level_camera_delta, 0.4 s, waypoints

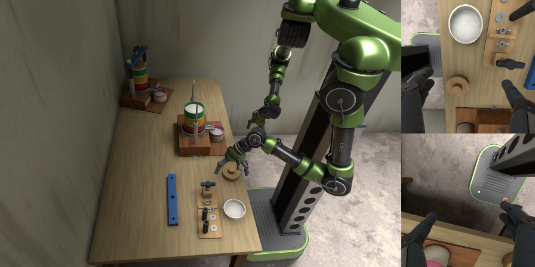R 381 1060 1167, 0 100 0, 46 0 -89, 115, tips 0 -67 145, 12 65 147, -12 65 147. L 202 976 806, -1 100 0, -100 -1 -6, 124, tips 0 71 145, 12 -70 147, -12 -70 146. Base. Camera 1135, 4 68 73, 100 -6 0

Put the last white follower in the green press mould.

R500500500500500500501t500500500i500500500m500500500 L518567405500480499501t500501500i500499500m500499500 B500500500
